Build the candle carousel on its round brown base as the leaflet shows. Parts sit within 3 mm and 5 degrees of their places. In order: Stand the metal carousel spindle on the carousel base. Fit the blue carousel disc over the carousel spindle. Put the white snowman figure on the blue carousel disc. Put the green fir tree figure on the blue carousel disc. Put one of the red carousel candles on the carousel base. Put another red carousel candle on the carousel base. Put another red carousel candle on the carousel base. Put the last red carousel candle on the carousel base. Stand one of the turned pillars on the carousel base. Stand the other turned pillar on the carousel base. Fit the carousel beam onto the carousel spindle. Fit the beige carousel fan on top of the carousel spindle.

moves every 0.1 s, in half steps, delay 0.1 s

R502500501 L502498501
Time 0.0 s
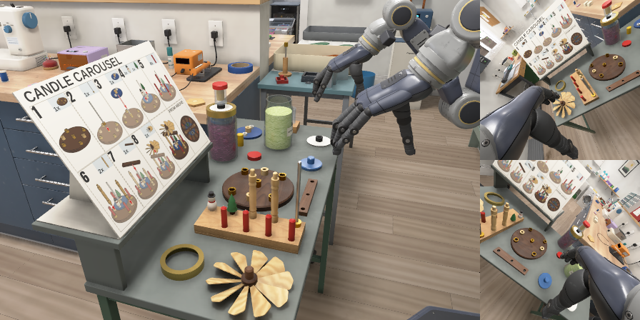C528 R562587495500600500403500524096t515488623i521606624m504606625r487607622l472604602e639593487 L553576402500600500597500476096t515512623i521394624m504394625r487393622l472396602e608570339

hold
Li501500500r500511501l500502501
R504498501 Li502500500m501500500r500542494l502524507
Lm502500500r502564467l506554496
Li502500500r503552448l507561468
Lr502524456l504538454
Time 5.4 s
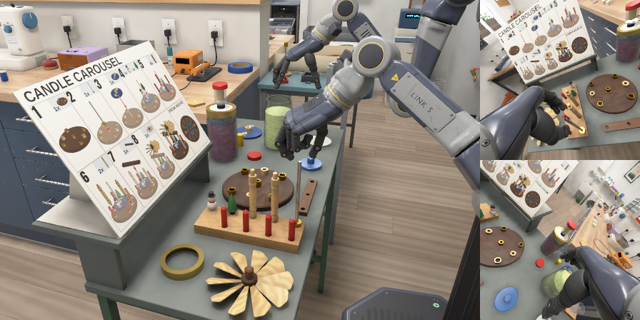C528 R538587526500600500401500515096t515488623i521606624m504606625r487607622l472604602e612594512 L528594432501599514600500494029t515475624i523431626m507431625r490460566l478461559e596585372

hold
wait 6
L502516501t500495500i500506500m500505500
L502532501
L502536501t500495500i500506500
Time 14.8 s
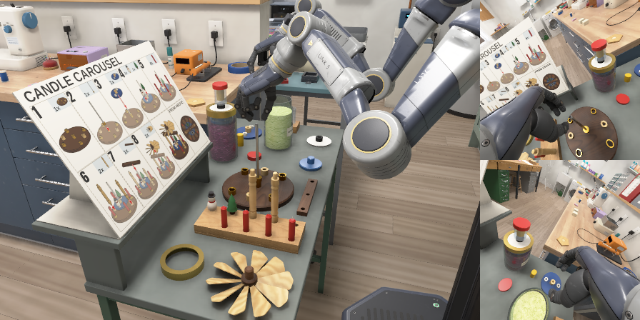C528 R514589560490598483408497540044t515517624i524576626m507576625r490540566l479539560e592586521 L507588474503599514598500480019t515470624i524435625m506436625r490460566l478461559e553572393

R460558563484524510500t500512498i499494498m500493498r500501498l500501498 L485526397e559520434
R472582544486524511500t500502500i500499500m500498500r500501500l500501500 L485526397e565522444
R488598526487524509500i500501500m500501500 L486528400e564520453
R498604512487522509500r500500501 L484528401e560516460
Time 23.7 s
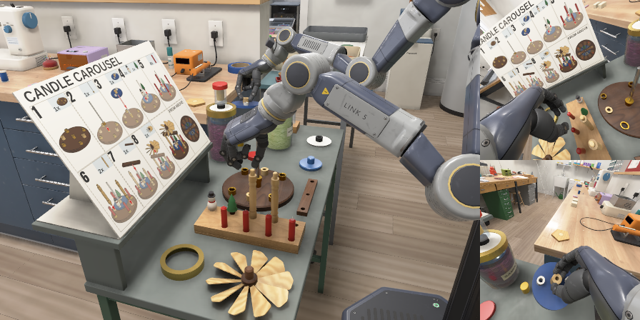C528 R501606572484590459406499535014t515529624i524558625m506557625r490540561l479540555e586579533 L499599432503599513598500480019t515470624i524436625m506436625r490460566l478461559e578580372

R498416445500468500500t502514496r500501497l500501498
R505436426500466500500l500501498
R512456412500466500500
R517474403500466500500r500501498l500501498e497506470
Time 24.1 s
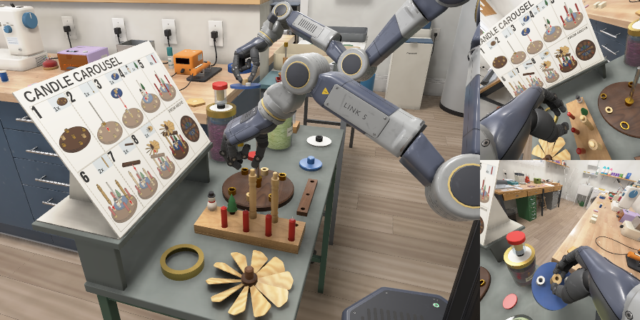C528 R501591561493590457401498514014t515529624i523558625m507557626r490541558l478541553e583576533 L499598432503599513598500480019t515470624i524436625m506436625r490460566l478461559e578580372

R521488402500468500500e502512465
R524496401500468500500
R524498401500466500500
R524498401499466502500
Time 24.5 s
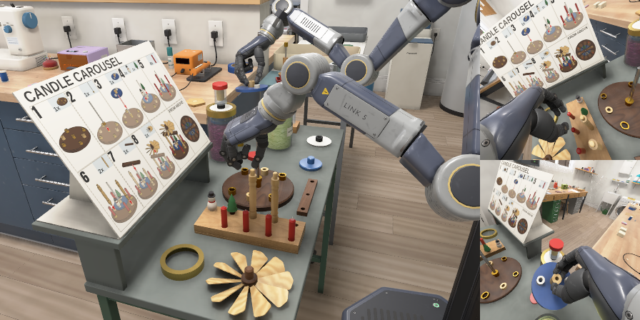C528 R505588539503591458401498489014t515529624i523558625m507557626r490542556l478542551e584579526 L499599432503599513598500480019t515470624i524436625m506436625r490460566l478461559e578580372

R524498401499468502500
R522498400500468500500
R518496399500466500500
R514492400502466501500t501512497i499493497m499493496r500501500
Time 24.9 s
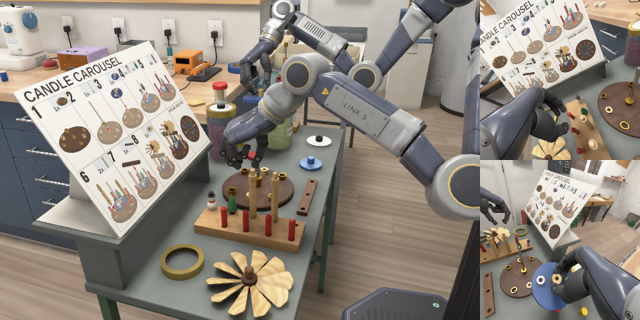C528 R510588517513591460407498464014t515529624i523558625m507557626r490542556l478542551e586582520 L499598432503599513598500480019t515470624i524436625m506436625r490460566l478461559e578580372

R509488400502468501500t501510498i499494498m499494497
R501484400500468500500
R492484402500468500500i499495498
R477488410500468500500
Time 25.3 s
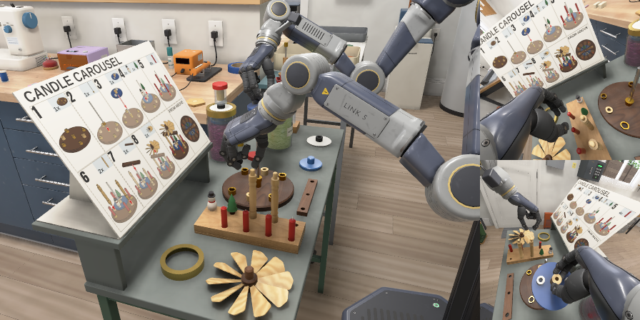C528 R512585492523591467421498439014t515528625i524558625m506556625r490543556l478542551e582579513 L499599432503599513598500480019t515470624i524436625m506436625r490460566l478461559e578580372

R469498424500472500500
R478516454499482502500t501513497i499494498
R490528484499492502500t501515496m500493497
R500520500i499493498
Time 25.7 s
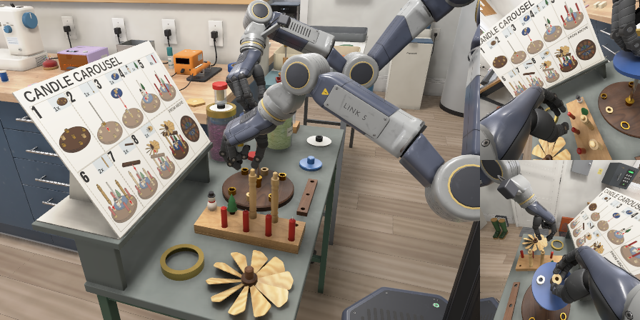C528 R506587478529592472433499426014t515528625i524558625m506556625r490543556l478542551e577574510 L499599432503599514598500480019t515470624i524436625m506436625r490460566l478461559e578580372

R503506505499500502500m499492496
hold
hold
hold
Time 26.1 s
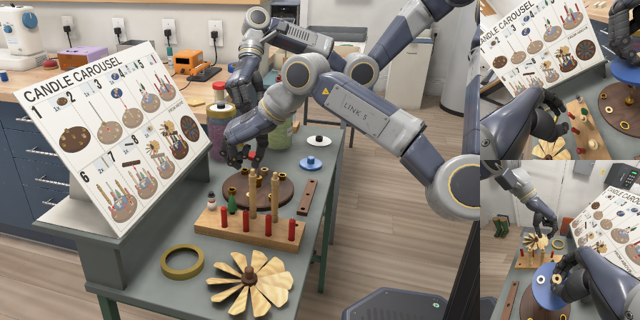C528 R506589478529592472433498426013t515529624i524558625m506556625r490543556l478542551e577574510 L499598432503599513598500480019t515470624i524436625m506436625r490460566l478461559e578580372

hold
R504498501
hold
hold
R504498501501498502500
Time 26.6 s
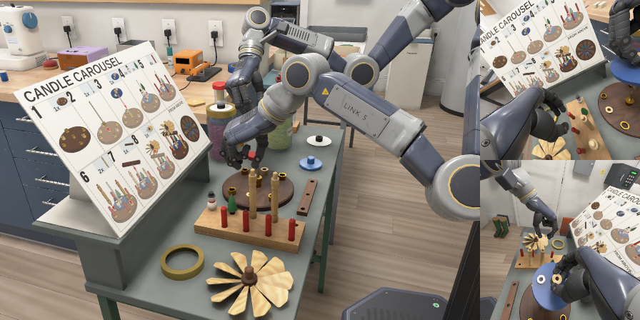C528 R506589478528592472433498426013t516529624i524558625m506556625r490543556l478542551e577574510 L499599432503599514598500480019t515470624i524436625m506436625r490460566l478461559e578580372

R504498501504496507500
R504500501503496509500
R506500502503496509500
R506500502503496511500
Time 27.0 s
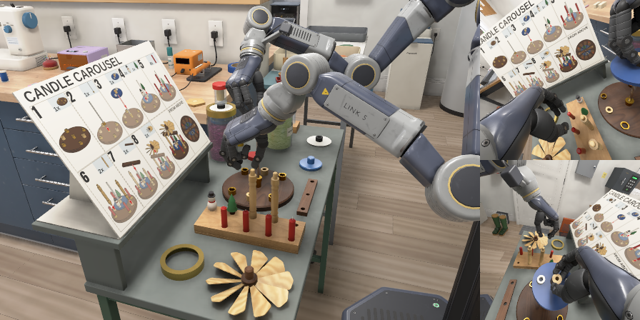C528 R507589479524594475436496424013t516529624i524558625m506556625r490543556l478542551e578575510 L499599432503599514598500480019t515470624i524436625m506436625r490460566l478461559e578580372

R504500501503496509500
R504504501503498505500
R504510501
R504516501
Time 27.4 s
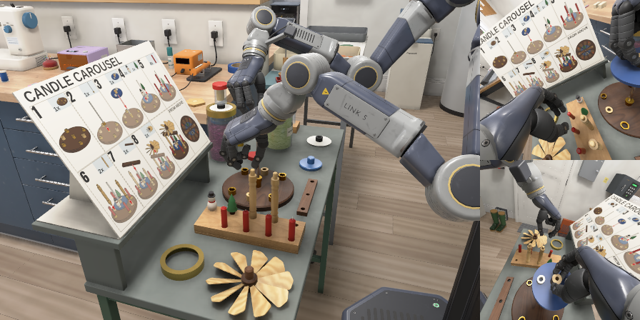C528 R507590479520595478437495422013t516529624i524558625m506556625r490543556l478542551e579576510 L499599432503599514598500480019t515470624i524436625m506436625r490460566l478461559e578580372

R504520501
R502522501
R502522501
R504514501t500514496
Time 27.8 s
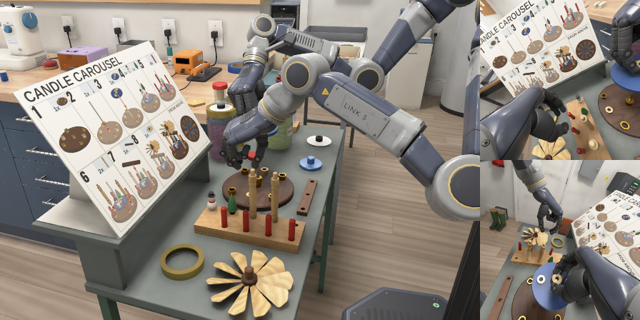C528 R507596478520595477437495422013t516529624i524558625m506556625r490543556l478542551e581578510 L499599432503599514598500480019t515470624i524436625m506436625r490460566l478461559e578580372

hold
hold
hold
R501526502
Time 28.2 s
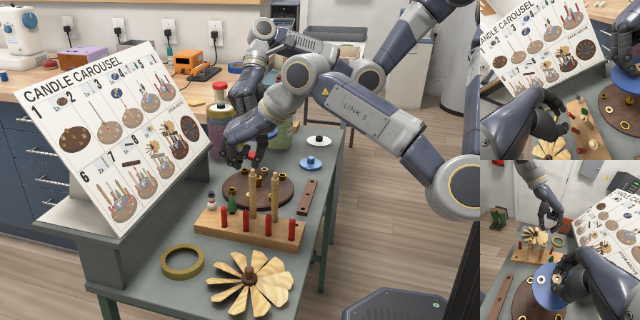C528 R507596478520595477437495422013t515529624i524558625m506556625r490543556l478542551e582578510 L499599432503599514598500480019t515470624i524436625m506436625r490460566l478461559e578580372

R501554502
R504570501
R504574501
R504578501
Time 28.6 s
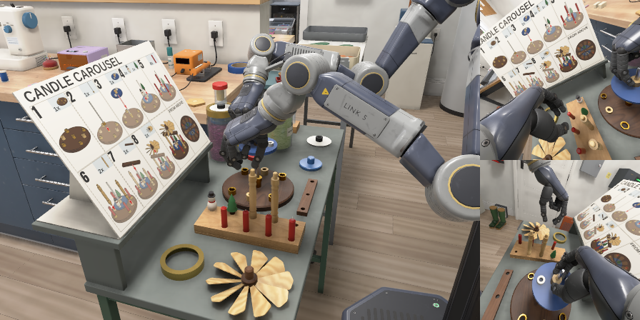C528 R507611479520595477437495422013t515529624i524558625m506556625r490543556l478542551e585581511 L499599432503599514598500480019t515470624i524436625m506436625r490460566l478461559e578580372

R502576501
R502566501
R503552503
R504536501
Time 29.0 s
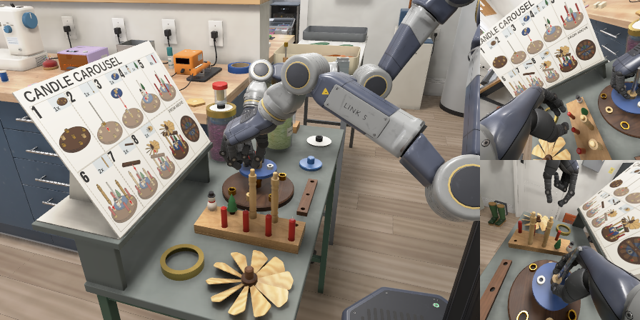C528 R507626479520595477437495422013t515529624i524558625m505556625r490543556l478542551e587583511 L499599432503599514598500480019t515470624i524436625m506436625r490460566l478461559e578580372

R502524501
R502512501t500512497i498494498m500493496
Rt500510498i498495498m500494497
hold
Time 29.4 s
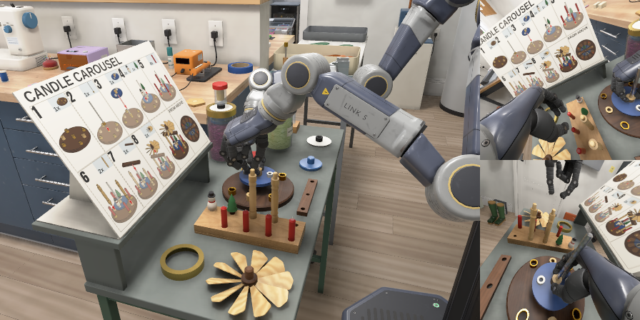C528 R507629479520595477437495422014t515529624i524558625m506557625r490543556l478542551e587583511 L499598432503599514598500480019t515470624i524436625m506436625r490460566l478461559e578580372

hold
Rt500505498i500497499m500497498 Lt500509500i500492500m500492500
R504498501t500500499i501500500m500500501 L499500504500498500500t500514500i500487500m500487500
Rt500499500i500501500m500502500 L485504516500490500500
R502492501t500498500i500503500m500503500 L468508530500480500500
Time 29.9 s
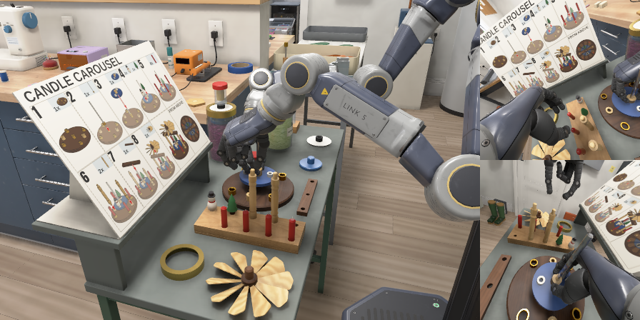C528 R507629479520595478437495422016t515527624i524559625m506557626r490543556l478542551e587583511 L498599433502599514599500483041t515481625i524425625m506425625r490460566l478461559e576580373

R502470501t500496500i500504500m500504499 L451514544500472500500
R502442501t500493500i500510500m500511500r500499502l500499501 L443520552499468502500
R502418501t500495500i500510500m500511500r500497503l501497503 L443526550499466502500
R502404501t500499500r500498506l500499504e481486492 L449528543499466502500e448484549
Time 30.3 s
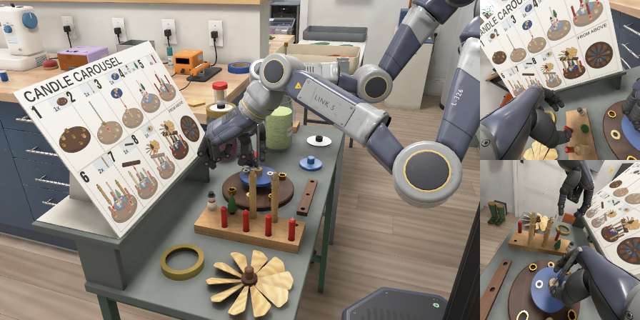C528 R507618479520595478437495423031t515521624i524568625m506567625r490541558l478541552e587583511 L485604443500599514600499506046t515484624i524423625m506423625r490460566l478461559e564578383

R503396503r500499504l501499503 L462532535499466502500e460488544
R505394506m501501500r500500503l501500506 L476536524499466502500e475496542
R513398519r500500502 L488546513499466502500e488506538
R523406536r500500502 L496554505499466502500e498510533
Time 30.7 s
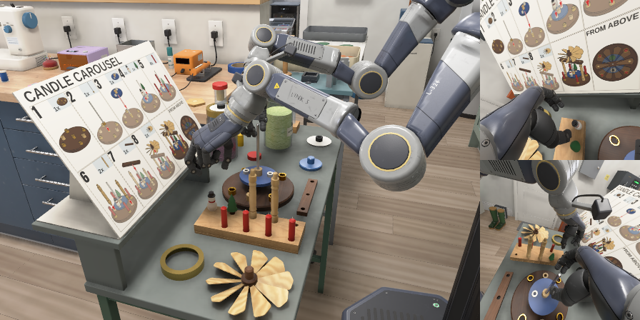C528 R508595480519596478437495423033t515522624i524571625m506571625r490540562l479539558e582579510 L479613449496599513595500531046t515484624i524423625m506423625r490460566l478461559e558577392

R536430561r500500502 L503554503500474500500e503510524
R547458579r500500502 L503546503500486500500
R552484591r500500502 L504528501499494502500
R553498593
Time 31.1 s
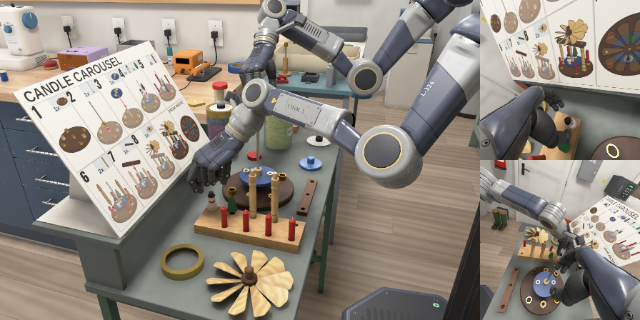C528 R517585496519596477437494423033t515523624i524571625m507571625r490540565l479540559e583580515 L479623449494599512590500544046t515484624i524423625m506423625r490460566l478461559e559579396

R555504594
R553506593e527512556
R553506595e539512587
R555506596e549508600
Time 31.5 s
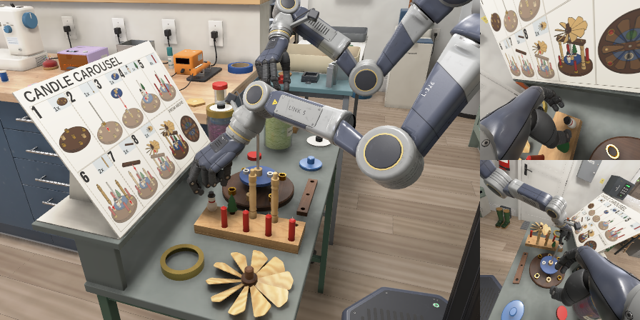C528 R527585514519596477437494423033t515522624i524571625m507571625r490540566l479540559e587582523 L479622449494599512590500544046t515484624i524423625m506423625r490460566l478461559e559579396

R555506594e555500596
R553506589e555494588
R546504577e548490571
R535502558e535490550
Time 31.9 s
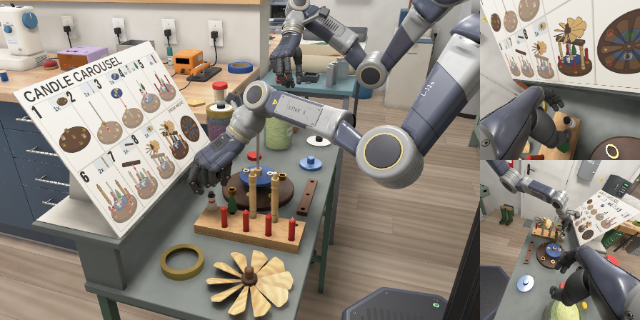C528 R539587536519595477437494423033t515522624i524571625m507571625r490540566l479540559e602582547 L479622449494599512590501544046t515484624i524423625m506423625r490460566l478461559e559579396

R520500531e519492527
hold
hold
hold
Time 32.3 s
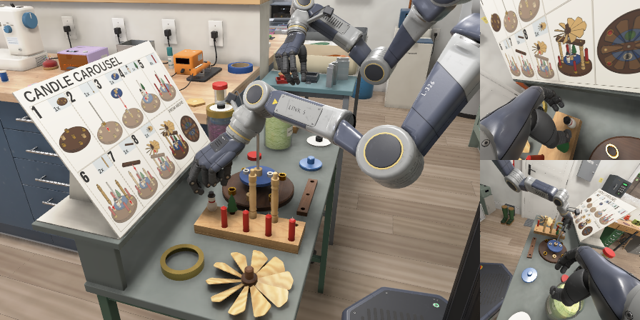C528 R541587540520595477437494422033t515522624i524571625m507571625r490540566l479540559e604582550 L479622449494599512590501544046t515484624i524423625m506423625r490460566l478461559e559579396

hold
R502498501
L502512499t500494500i500504500m500505500
L501538498
L501556498i500504500m500505500
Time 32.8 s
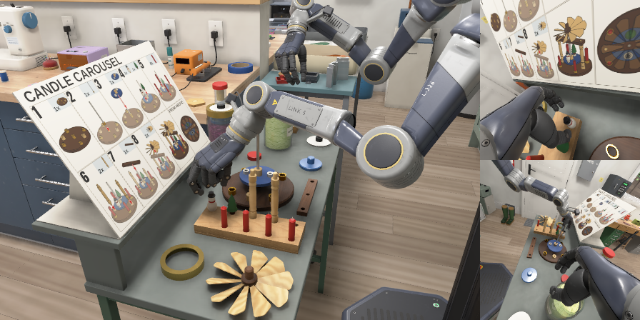C528 R541587540520595477437495422033t515522624i524571625m507571625r490540566l479540559e604581550 L479625449494599512590501544041t515481624i524425625m506425625r490460566l478461559e560580396

L502558499t500495500i500504500m500505500
L502542499t500496500i500504500m500505500
Lt500496500i500504500m500505500
Lt500496500i500504500m500505500
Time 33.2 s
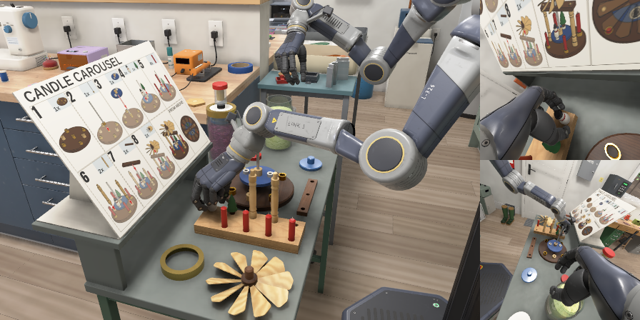C528 R541587540520595477437495422033t515522624i524571625m507571625r490540566l479540559e604581550 L479635449494599512590500544030t515476624i524430625m506432625r490460566l478461559e562581398

L502498499t500496500i500504500m500505500
Lt500495500i500504500m500505500
Lt500495500i500504500m500505500
Lt500495500i500504500m500505500
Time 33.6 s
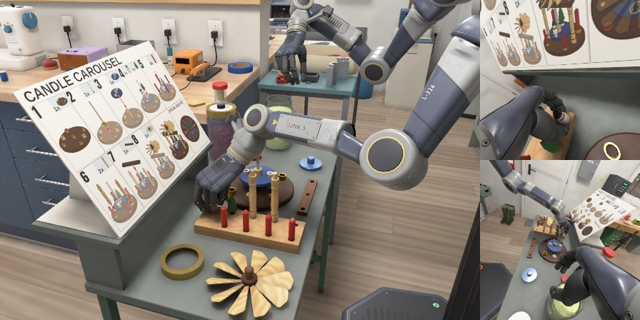C528 R541587540520595477437495422033t515522624i524571625m507571625r490540566l479540559e604581550 L479635449494599512590501544021t515472625i524434625m506437625r490460566l478461559e562581398

Lt500501500i500504500m500500499
Lt500496499i500501500m500502499
Lt501491497i499502499m500504498r500500498l501500498
Li499501499m500504499r500500497
